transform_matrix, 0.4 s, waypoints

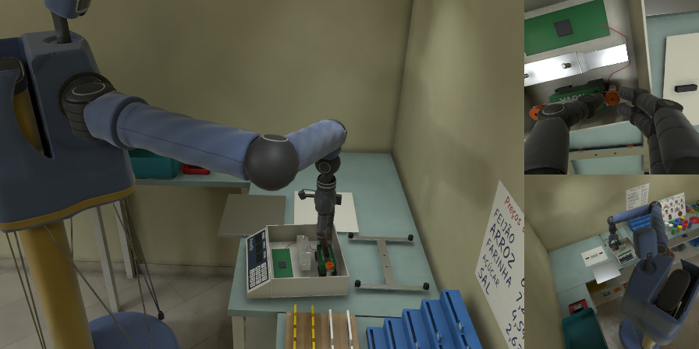R 682 -474 89, 0 0 -100, 65 76 0, 20, tips 0 -23 176, 15 19 177, -15 20 177. Base. Camera -79 -1553 1048, 39 78 -49, 89 -45 -1
matrix: -0.757 0.653 0.002 0.682 0.653 0.757 -0.002 -0.474 -0.002 0.000 -1.000 0.089; gripper: 0.020; thumb: 0.000 -0.023 0.176; index: 0.015 0.019 0.177; middle: -0.015 0.020 0.177
base: 0.000 0.000 0.000

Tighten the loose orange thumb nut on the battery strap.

matrix: -0.998 -0.056 0.003 0.683 -0.056 0.998 0.000 -0.474 -0.003 0.000 -1.000 0.090; gripper: 0.024; thumb: 0.000 -0.024 0.176; index: 0.015 0.023 0.178; middle: -0.015 0.022 0.178
base: 0.000 0.000 -0.001
